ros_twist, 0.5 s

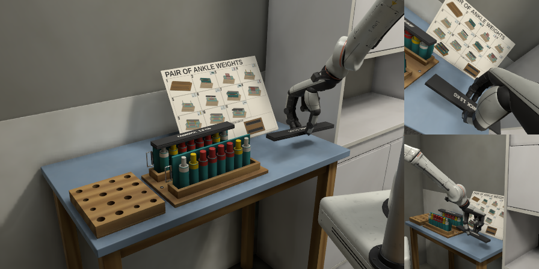R 565 64 893, 0 0 -100, 93 38 0, 34, tips 21 37 176, 34 92 178, 9 92 178, -14 57 89, -30 57 80. Base. Camera -548 593 1357, 91 -16 -38, -18 -98 -1

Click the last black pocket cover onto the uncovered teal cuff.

twist: {linear: {x: -0.037, y: 0.018, z: 0.111}, angular: {x: -0.02, y: 0.02, z: -0.45}}
gripper: {position: 0.019}
thumb: {thumb_x: 0.000, thumb_y: 0.000, thumb_z: 0.000}
index: {index_x: 0.000, index_y: 0.000, index_z: 0.000}
middle: {middle_x: 0.000, middle_y: 0.000, middle_z: 0.000}
ring: {ring_x: -0.001, ring_y: 0.003, ring_z: -0.011}
little: {little_x: -0.002, little_y: 0.003, little_z: -0.009}
cmd_vel: {linear: {x: 0.000, y: 0.000}, angular: {z: 0.000}}
